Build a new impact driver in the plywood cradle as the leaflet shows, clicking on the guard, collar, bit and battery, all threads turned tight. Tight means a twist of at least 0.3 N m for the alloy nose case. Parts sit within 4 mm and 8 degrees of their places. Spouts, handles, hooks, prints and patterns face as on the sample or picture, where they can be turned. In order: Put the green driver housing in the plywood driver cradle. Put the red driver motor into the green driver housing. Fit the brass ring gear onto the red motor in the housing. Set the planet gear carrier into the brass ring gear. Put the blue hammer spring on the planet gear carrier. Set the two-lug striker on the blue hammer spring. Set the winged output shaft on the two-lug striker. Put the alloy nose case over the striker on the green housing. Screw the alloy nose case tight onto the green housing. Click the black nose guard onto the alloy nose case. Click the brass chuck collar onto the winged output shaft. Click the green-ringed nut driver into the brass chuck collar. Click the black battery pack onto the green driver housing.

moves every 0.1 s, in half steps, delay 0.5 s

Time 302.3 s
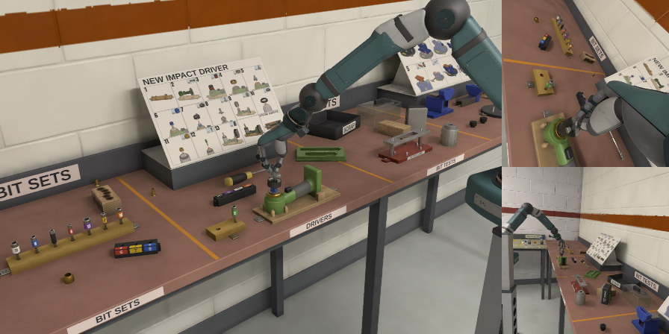C523 R509630561501600504405500533003t516538624i521552625m504558625e605528525

hold
hold
Rt499506498i499497499m501494497
hold
R500498500502498500500t498505498i500498499m501495498
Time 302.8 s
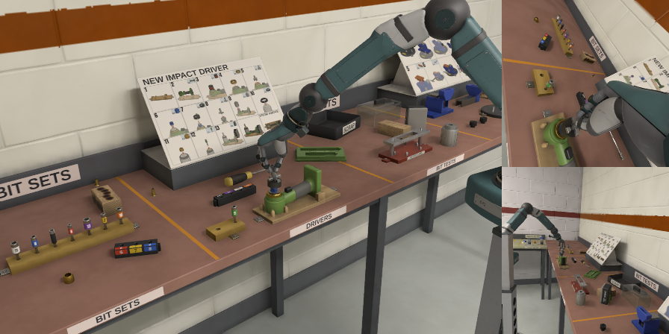C523 R509630561501600504405500533002t516538624i521552625m504558625e605528525

R500496498506492498500
R500496498510484497500t499505498i500499499m500496498
R502496498516480497500
R502500496518476497500t500505499
